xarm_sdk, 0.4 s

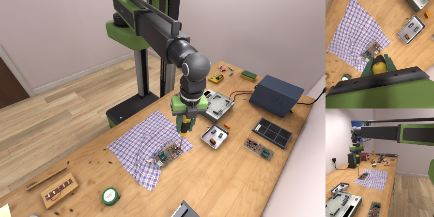R 326 732 179, 0 0 -100, -79 61 0, 33. Camera 654 931 646, -51 -49 -70, -71 70 3
arm.set_servo_cartesian([325.8, 732.1, 178.5, -179.9, -0.1, -127.7])
arm.set_gripper_position(254)

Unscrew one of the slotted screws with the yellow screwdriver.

arm.set_servo_cartesian([327.0, 733.2, 178.3, -179.9, -0.1, -128.1])
arm.set_gripper_position(0)
